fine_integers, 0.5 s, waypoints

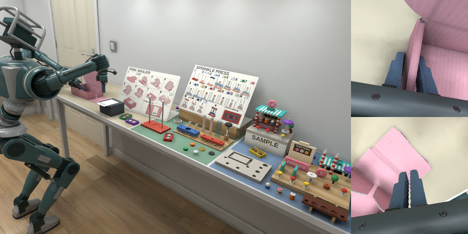R 486 -127 89, 0 0 -100, -46 -89 0, 5. L 506 193 23, 64 2 -77, 4 -100 1, 20. Base. Camera -488 -1514 600, 74 55 -39, 62 -78 7
48555,-12682,8945,-30475,7484,-62,532,50568,19345,2284,-29459,-604,-10665,1963,0,0,0

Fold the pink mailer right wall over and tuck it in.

48725,-16850,7641,-31474,-680,14,0,50941,19733,818,-29244,-694,-10983,1963,-5,0,0
